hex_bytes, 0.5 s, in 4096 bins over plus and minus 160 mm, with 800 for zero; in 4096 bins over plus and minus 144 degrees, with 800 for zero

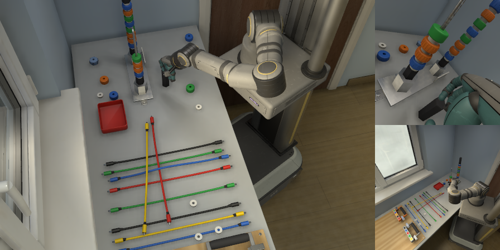R -78 1218 1064, -10 99 -6, -52 0 85, 22, tips 14 15 90, 14 62 91, 5 37 62. Base. Camera 1344, 0 82 57, 100 0 0

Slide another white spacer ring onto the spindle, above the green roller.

5143E6A6A7F87918DEBA67FF8108007FD80D7FE800800800800800800
